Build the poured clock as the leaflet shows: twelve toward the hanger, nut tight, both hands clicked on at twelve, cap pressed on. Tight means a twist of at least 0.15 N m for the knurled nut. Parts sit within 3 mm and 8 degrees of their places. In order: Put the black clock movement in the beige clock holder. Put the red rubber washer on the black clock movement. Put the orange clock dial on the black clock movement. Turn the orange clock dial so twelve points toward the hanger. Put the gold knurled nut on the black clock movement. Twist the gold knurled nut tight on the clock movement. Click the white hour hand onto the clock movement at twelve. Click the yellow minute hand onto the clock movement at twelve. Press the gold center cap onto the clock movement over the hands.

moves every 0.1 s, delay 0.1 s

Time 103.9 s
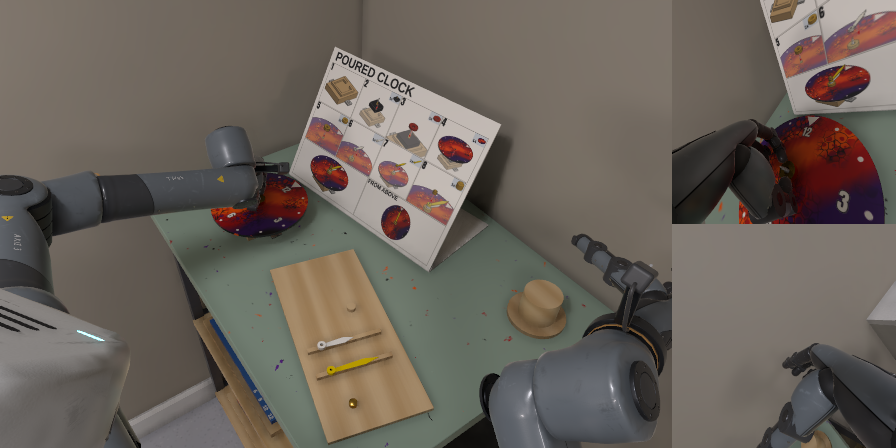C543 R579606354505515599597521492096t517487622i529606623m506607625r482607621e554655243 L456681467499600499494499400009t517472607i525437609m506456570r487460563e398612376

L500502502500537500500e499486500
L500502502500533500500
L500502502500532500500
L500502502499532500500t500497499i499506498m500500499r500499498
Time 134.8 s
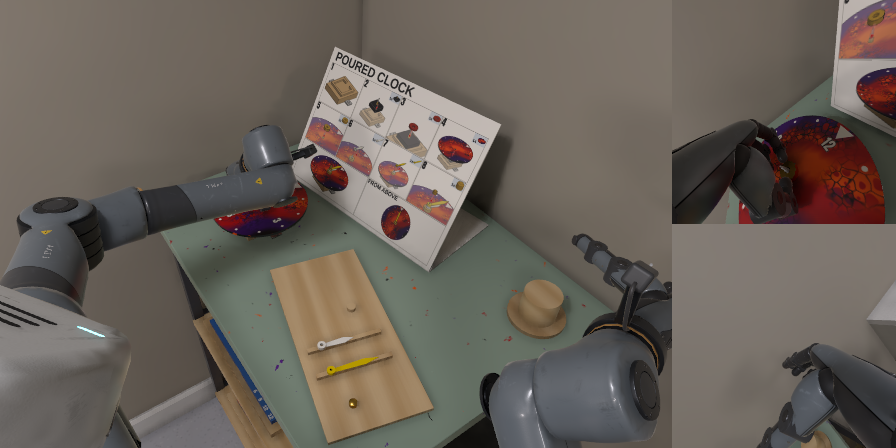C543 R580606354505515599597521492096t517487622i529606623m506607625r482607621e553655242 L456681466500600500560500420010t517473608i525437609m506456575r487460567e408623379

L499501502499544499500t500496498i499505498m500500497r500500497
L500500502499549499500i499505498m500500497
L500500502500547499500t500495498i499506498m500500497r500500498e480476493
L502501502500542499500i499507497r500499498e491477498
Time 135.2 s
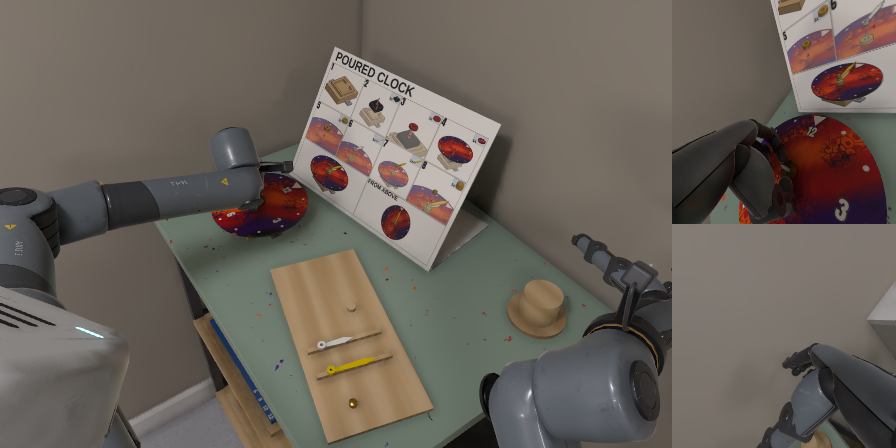C543 R579606354505515599597521492096t517487622i529606623m506607625r482607621e553655243 L456681467499600499502499400009t517472607i525437609m506456572r487460564e397616375

L502501501500538499500t500494498m500500498r500499498
L502500500500533500500t501494498i500508497
L502501500500526500500t501493498i499508497m500500498r500500499
L502502499500514499500t501493497i499509496r500500499
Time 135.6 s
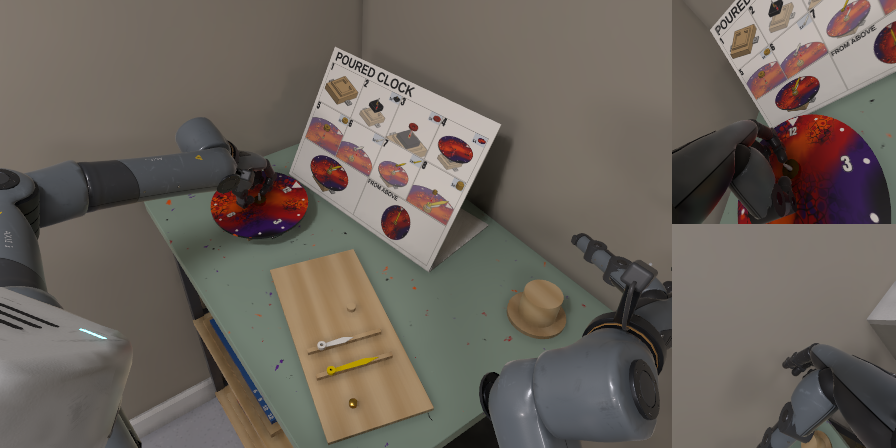C543 R579606354505515599597521492096t517487622i529606623m506607625r482607621e554655243 L456681468499600500448500414008t517472607i525437609m506456570r487459562e395609375

Lt501492497i499509496
L501502497499501500500t502491497i499509496m500500499r500500499
Li499510496r500500499
Lt502491496m500500499r500500498
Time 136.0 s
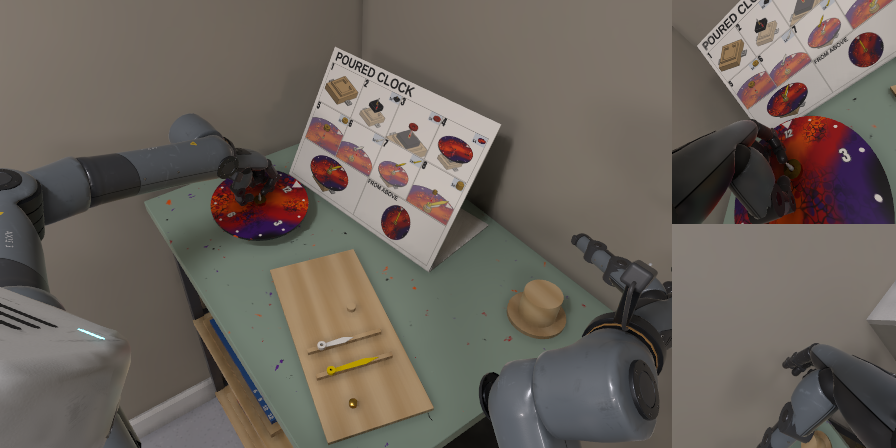C543 R579606354505515599597521492096t517487622i529606623m506607625r482607621e554655243 L457680469500600501438501422007t516470607i525439608m506456568r487459561e396610376

Lt502494497i500507497r500500499
Lt501498499i500502499r500500501
L501502498t500501500i500499500m500500501
Lt500502500i500498500
Lt500503501i500497500
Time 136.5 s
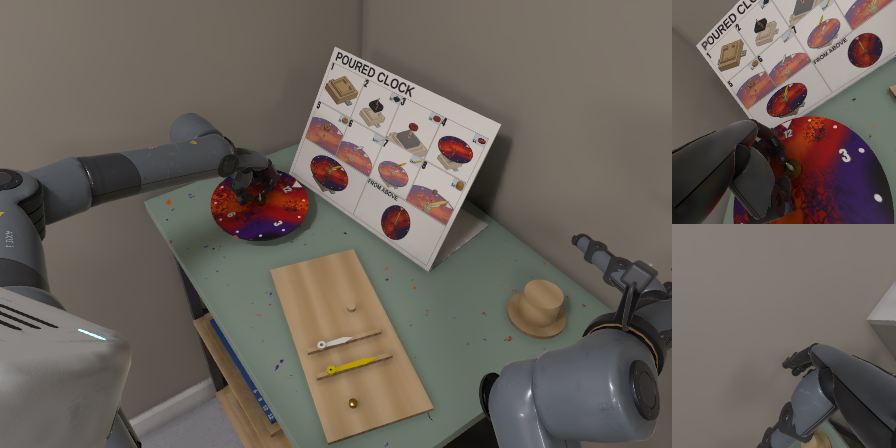C543 R579606354505515599597521492096t517487622i529606623m506607625r482607621e554655243 L457680469500600500438500422007t516471607i525438609m506456568r487459561e396610376

L500500499t500503501i500497500
Lt501507501i501492500m500500502r500500501
Lm500500504r500501503
Lt501504499m500500505r500501504
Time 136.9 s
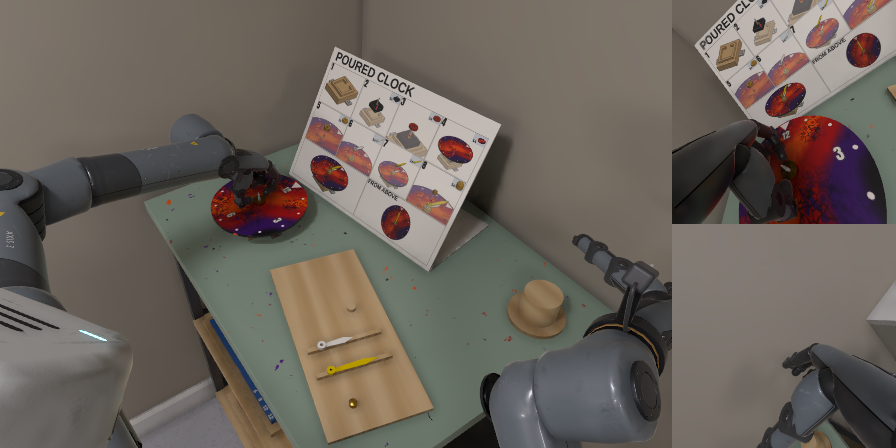C543 R580606354505515599597521492096t517487622i529606623m506607625r482607621e554655243 L457681468500600500438500422014t516475608i526434609m506456569r487459561e396610376

Li500498500m500500504r500501504
hold
hold
L501485497500499500500t500496500i500504500m500500501r500500501
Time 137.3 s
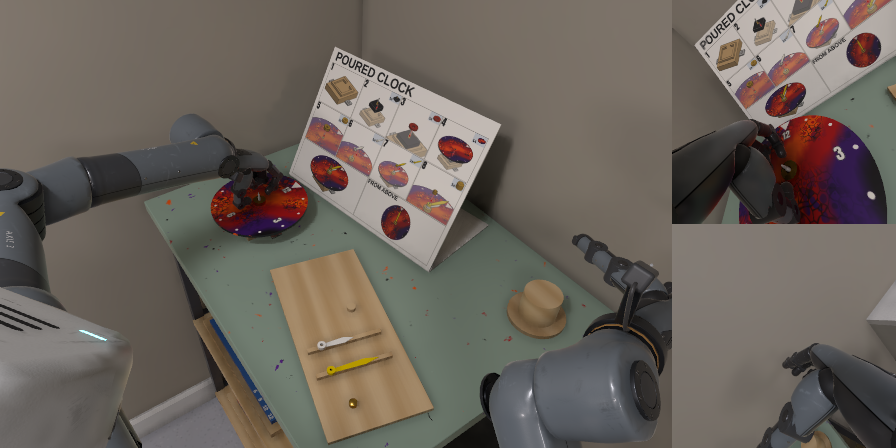C543 R580606354505515599597521492096t517487622i529606623m506607625r482607621e554655243 L457681468500600500438500422020t517479607i526429609m506456574r487460566e396610376

L503473492500498500500
L508475477500495500500t500496500i500504500
L514486461500491500500t500499500
L517493453500490500500t501495499i500506498m500500498r500499498
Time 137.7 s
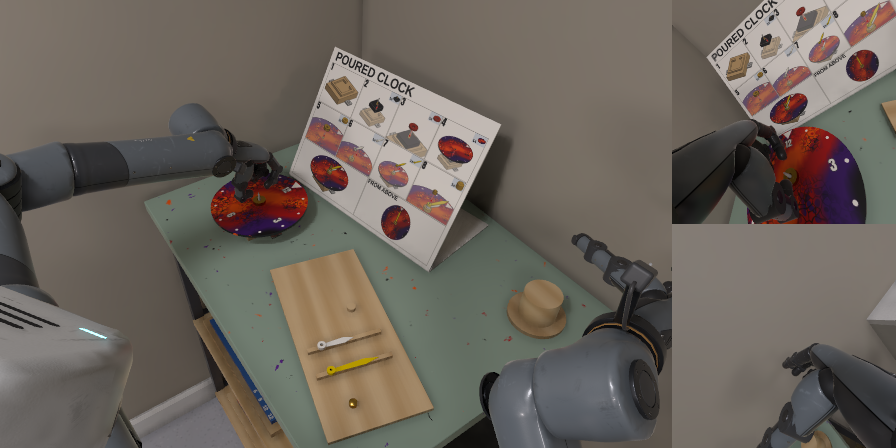C543 R579606354505515599597521492096t517487622i529606623m506607625r482607621e554655243 L459672461500600500442500418014t517475607i526433609m506456575r487460567e393601374

L518497451499490500500t500499500i500500501m500500501r500499500
L519500452499489500500t501497499i500504499m500500499r500500499
L519501452499489499500t499501501i500497501m500500501r500500501
L519502452499489499500t500501501
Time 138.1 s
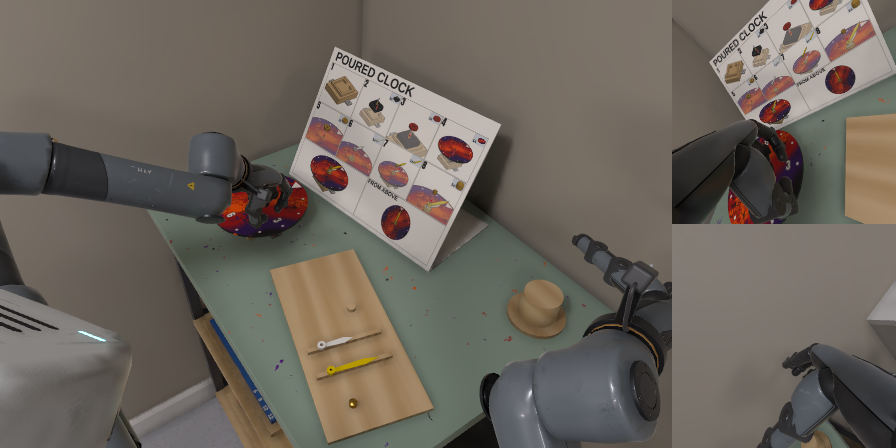C543 R580606354505515599597521492096t517487622i529606623m506607625r482607621e553655243 L467671443499600500454500411010t518473607i526435609m506456575r487459566e391586370

L519503452499489499500r500500501
L519505452499489500500t500501500
L519506452499489500500
L519507452500490500500
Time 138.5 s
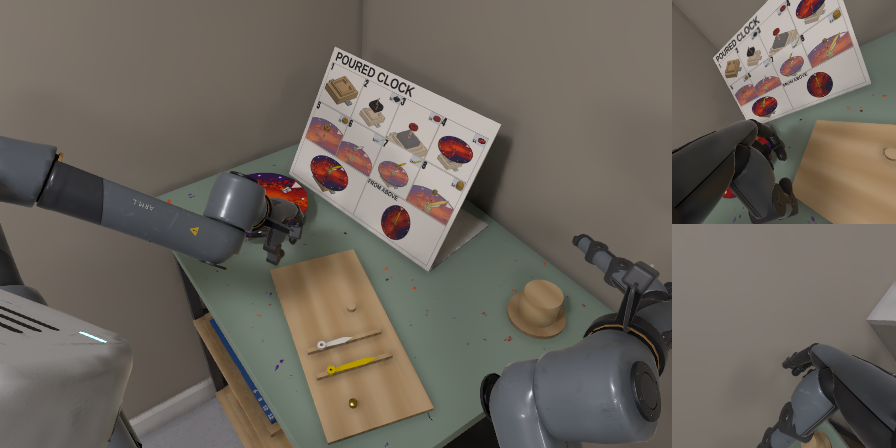C543 R580606354505515599597521492096t517487622i529606623m506607625r482607621e554655243 L476673420500600500471500404012t517474608i526433609m506456575r487459567e392583369

L518507453500490500500e498551508
L518508453499490500500e505554509
L519509454499490501500e513555509
L517512458500491501500
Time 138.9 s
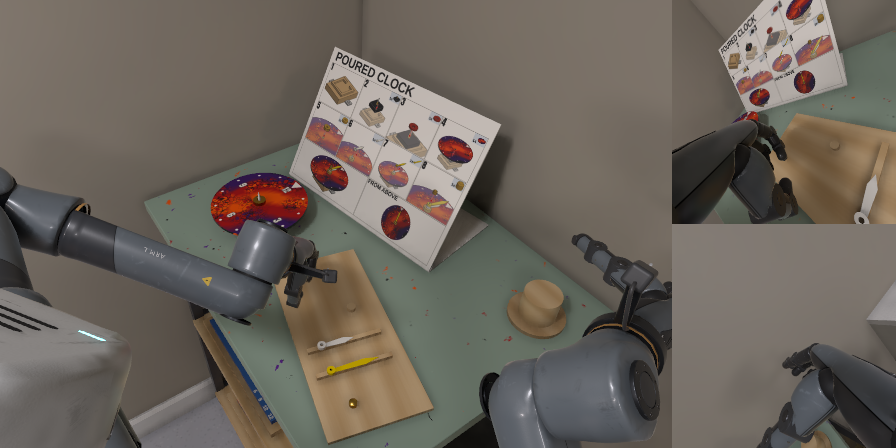C543 R579605354505515599597521492096t517487622i529606623m506607625r482607621e554655243 L484676400501600500486500401012t517474607i526433609m506456575r487459567e391603372

L514514464500492501500
L511513471500494500500
L509510478500495500500
L505506488
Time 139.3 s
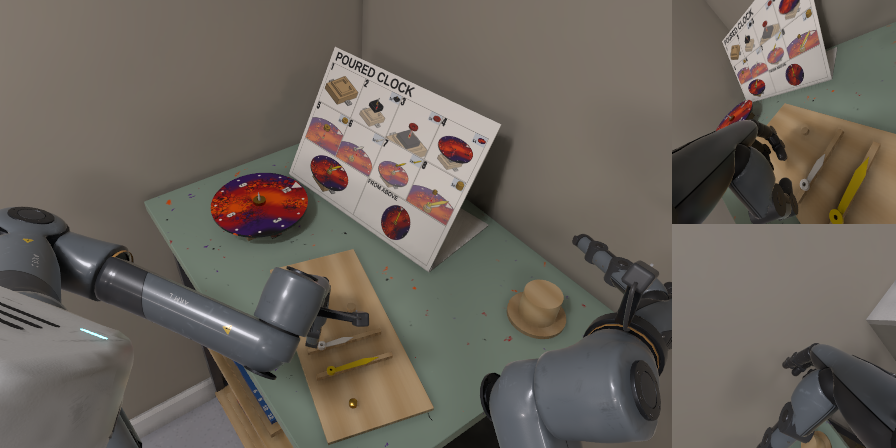C543 R580606354505516599597521492096t517487622i529606623m506607625r482607621e553655243 L490681386500600500497500400012t517474607i526433609m506456575r487459567e398624374

L501502496
hold
hold
L500500500
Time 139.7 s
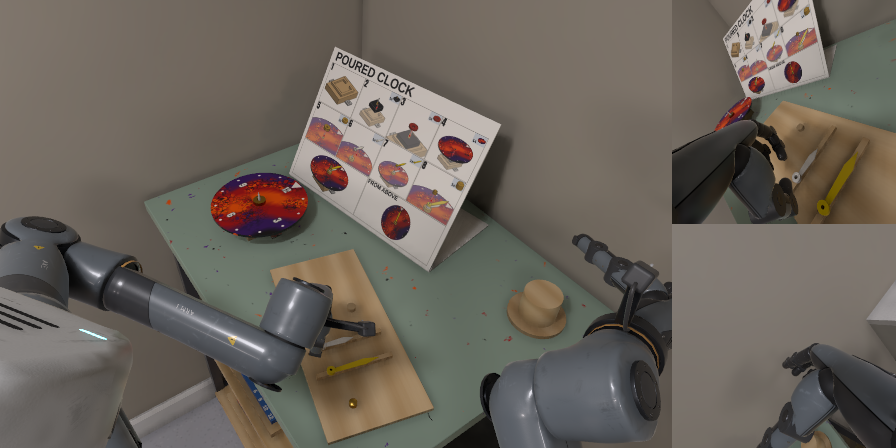C543 R580606354505515599597521492096t517487622i529606623m506607625r482607621e553655243 L491682384500600500499500400012t517474607i526433609m506456575r487459567e401628374

hold
hold
L498510500
L497519500
L498520500
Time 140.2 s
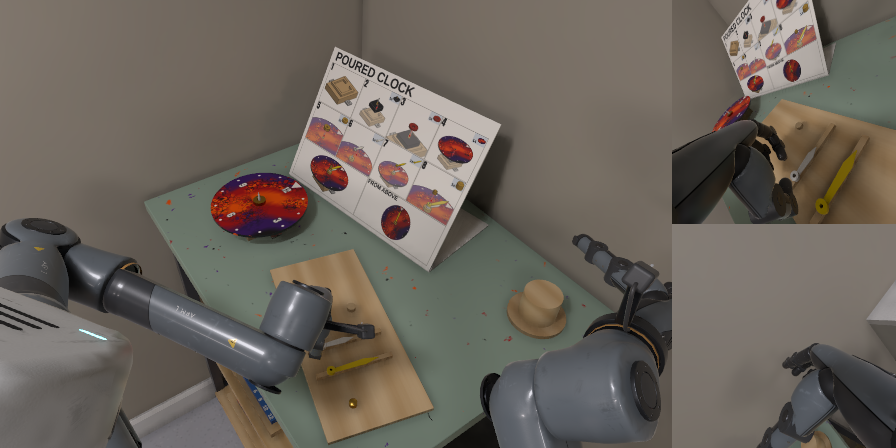C543 R580606354505515599597521492096t517487622i529606623m506607625r482607621e553655243 L490685384500600500499500400012t517474607i526433609m506456575r487459567e401628374

L499514500
L500507500
hold
hold
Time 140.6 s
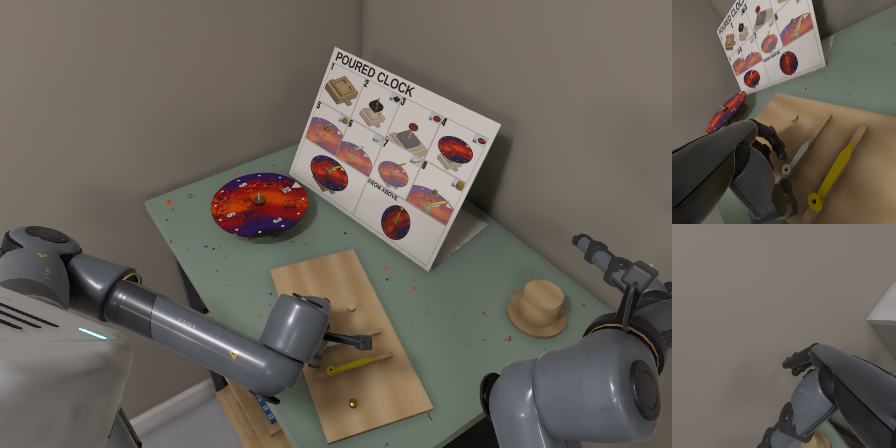C543 R580606354505515599597521492096t517487622i529606623m506607625r482607621e553655243 L490690384500600500499500400012t517474607i526433609m506456575r487459567e400631373

hold
Lt500495500i500505500
hold
Li500505500
Li500505500
Li500505500
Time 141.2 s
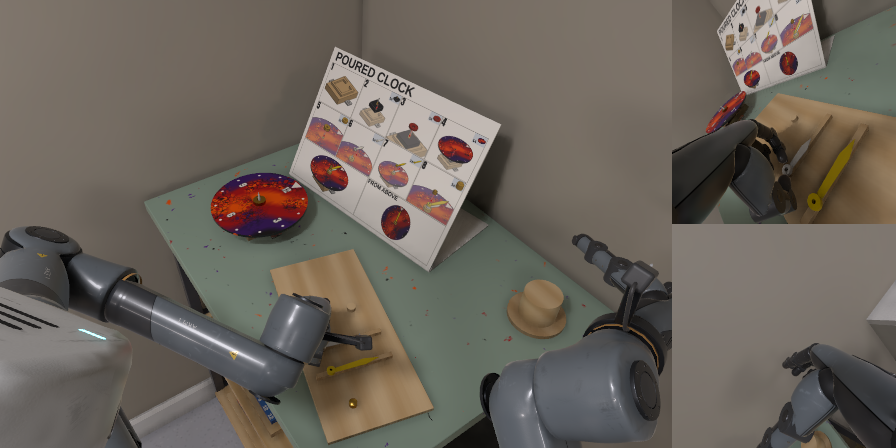C543 R580606354505515599597521492096t517487622i529606623m506607625r482607621e553655243 L490690384500600500499500400006t517469607i525438609m506456575r487459567e401631373

Lt500499500i500505500
Lt500498500i500505500
Lt500497500i500505500
Lt500500499i500501499
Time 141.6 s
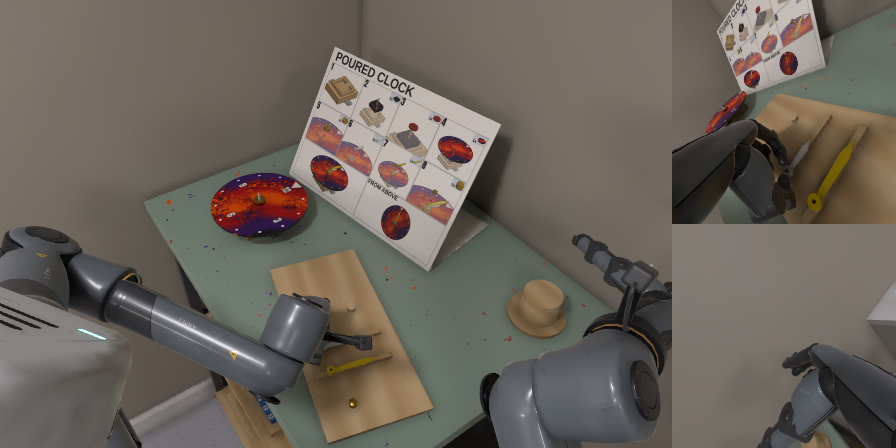C543 R580606354505515599597521492096t517487622i529606623m506607625r482607621e553655243 L490690384500600500499500400002t518468608i525443609m506456575r487459567e401631373

Lt501497498i500502498m500500498r500500498
Li500502498m500500497r500500497
Lt501495498i500504498
Lm500500497r500500497
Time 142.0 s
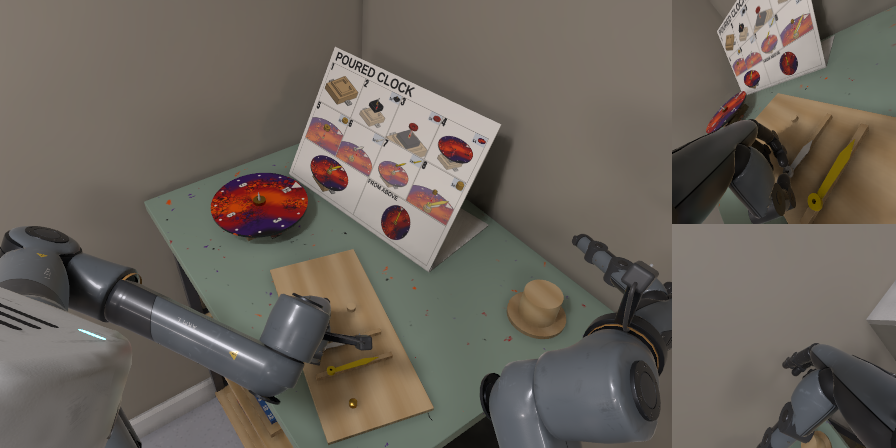C543 R580606354505515599597521492096t517487622i529606623m506607625r482607621e553655243 L490690384500600500499500400002t517468607i525444609m506456573r487459565e400631373

L500499500m500500497r500500497
L500497500m500500497
L500494500m500500497r500500497
L500491500e500493503
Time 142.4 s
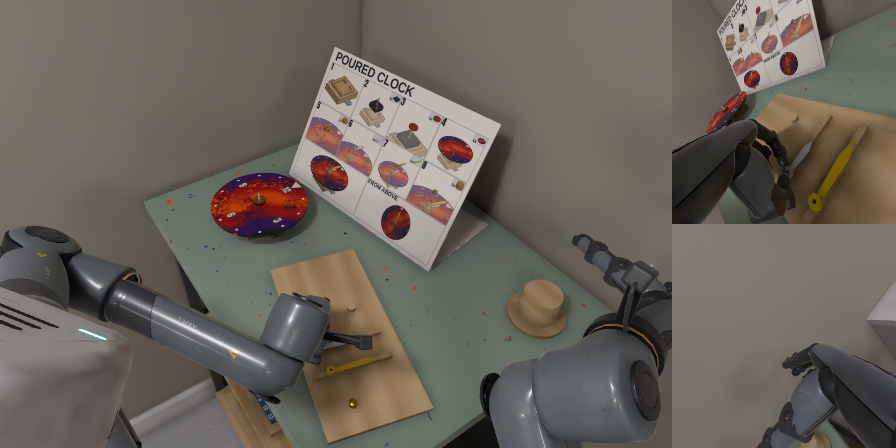C543 R580606354505515599597521492096t517487622i529606623m506607625r482607621e553655243 L490689384500600500499500400002t517468607i525444609m506456570r487459562e400630373

L500490500m500500497r500499498
L500489500
L500489500
L500492500m500499499r500499499
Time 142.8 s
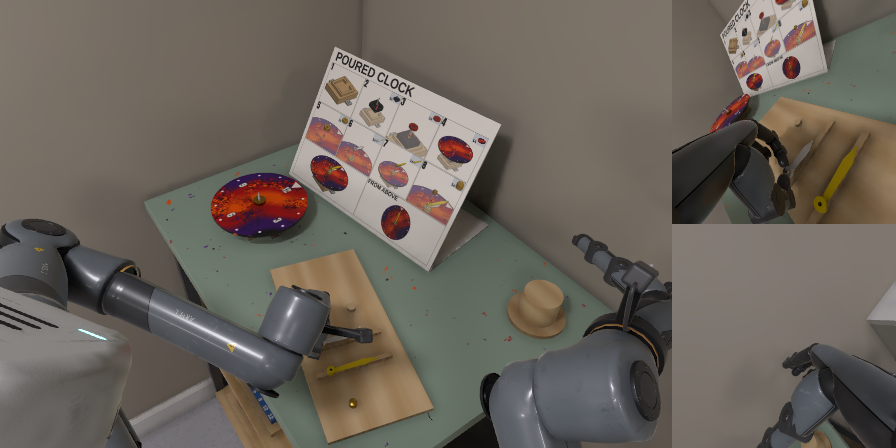C543 R580606354505515599597521492096t517487622i529606623m506607625r482607621e553655243 L490685384500600500499500400002t517468607i525444609m506456566r487459559e400628374

L500496500
hold
hold
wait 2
L495493514499498500500
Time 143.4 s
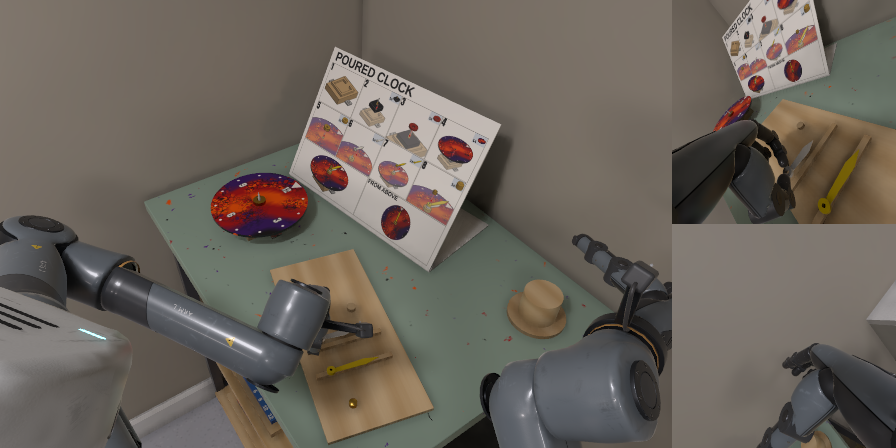C543 R580606354505515599597521492096t517487622i529606623m506607625r482607621e553655243 L490683384500600500499500400002t517468607i525444609m506455565r487458558e400627374

L489486529498496500500
L484480540498495501500
L482479545498494501500
L482480548498494501500e489463500
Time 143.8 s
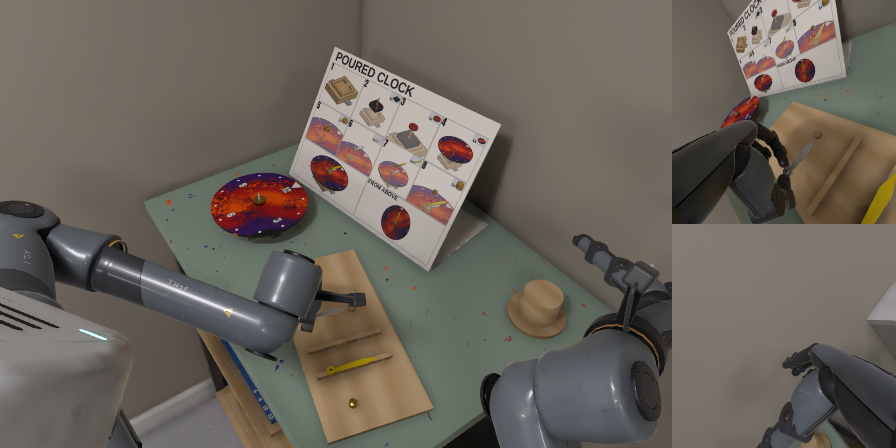C543 R580606354505515599597521492096t517487622i529606623m506607625r482607621e553655243 L486678394499600498504498400002t517468607i525444609m506455565r487458558e396619374

L481483549498494501500e492468499
L480486550498494501500e495477499
L480490551498493501500e498487499
L480494552498493501500e502494502
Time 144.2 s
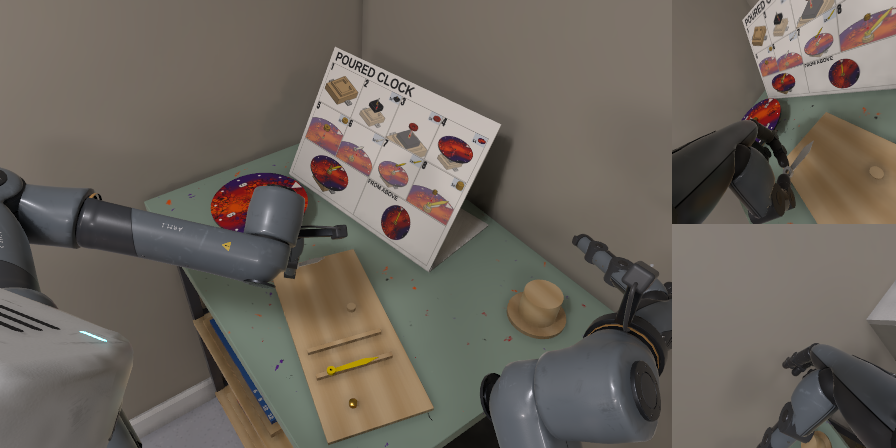C543 R580606354505515599597521492096t517487622i529606623m506607625r482607621e554655243 L477671415498600494513494401002t517468607i525444609m506455565r487458558e392606374

L480496552498494501500e504500503
L480498551498494501500
L480500551499494501500
L480501550499494502500
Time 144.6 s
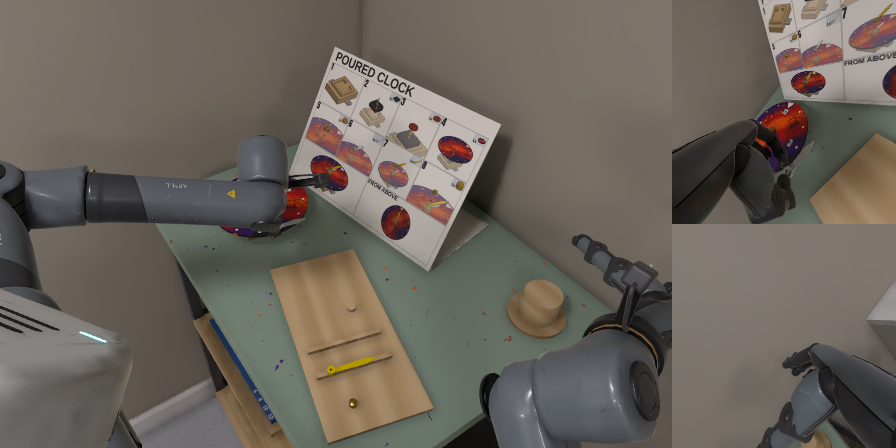C543 R580606354505515599597521492096t517487622i529606623m506607625r482607621e554655243 L468669437498599489522490403002t517468607i525444609m506455565r487458558e394606375

L481502549499494502500
L484505543499495501500
L486509536499496501500
L489509529500497502500
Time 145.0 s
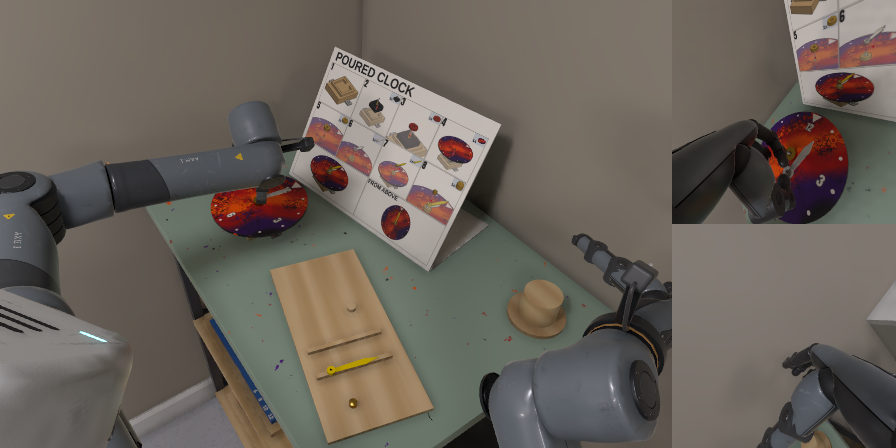C543 R579606354505516599597521492096t517487622i529606623m506607625r482607621e554655243 L460670457498599486531487406002t517468607i525444609m506455565r487458558e401613378

L492507522500498502500
L496503512
L499501503501499500500
hold
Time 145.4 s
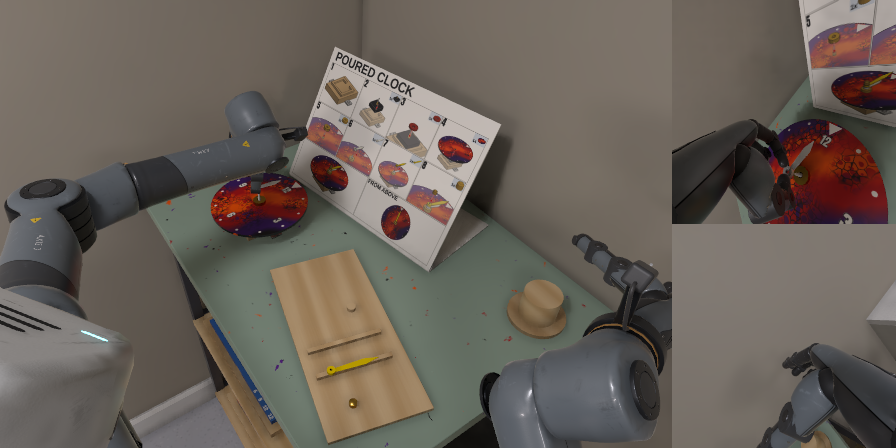C543 R580606354505516599597521492096t517487622i529606623m506607625r482607621e554655243 L456673467497599484534486407002t517468607i525444609m506455565r487458558e408617380

hold
hold
hold
hold
L501502499502499500500
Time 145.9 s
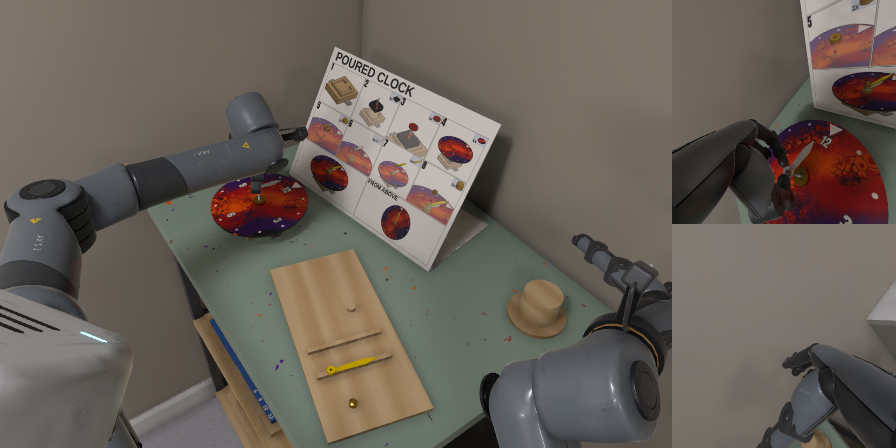C543 R580606354505515599597521492096t517487622i529606623m506607625r482607621e554655243 L456673467497599485535487407002t517468607i525444609m506455565r487458558e407617380

L501504499503498500500
L501505499503498500500
L501505499502498500500
L500505499
